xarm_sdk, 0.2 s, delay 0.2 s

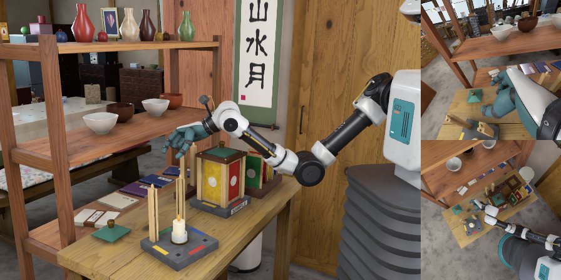R 668 -278 266, 59 40 -70, 57 -82 0, 36, tips 15 11 124, 15 82 125, 6 43 74, -10 40 66, -22 40 59. Base. Camera 708 882 640, -13 -95 -27, -99 14 1
arm.set_servo_cartesian([668.4, -278.2, 266.0, 179.7, -45.5, 34.7])
arm.set_gripper_position(322)
arm.move_thumb(14.9, 11.3, 124.4)
arm.move_index(15.2, 82.3, 125.3)
arm.move_middle(5.8, 43.2, 73.8)
arm.move_ring(-9.7, 40.5, 65.8)
arm.move_little(-21.7, 39.6, 58.7)
base.move(0.0, 0.0, 0.0)

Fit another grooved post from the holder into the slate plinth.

arm.set_servo_cartesian([626.5, -374.2, 269.4, 179.9, -46.1, 35.3])
arm.set_gripper_position(326)
arm.move_thumb(14.8, 11.5, 124.5)
arm.move_index(15.2, 82.5, 125.4)
arm.move_middle(5.8, 43.1, 73.6)
arm.move_ring(-9.8, 40.4, 65.2)
arm.move_little(-20.7, 38.6, 59.7)
base.move(0.1, 0.2, 0.0)
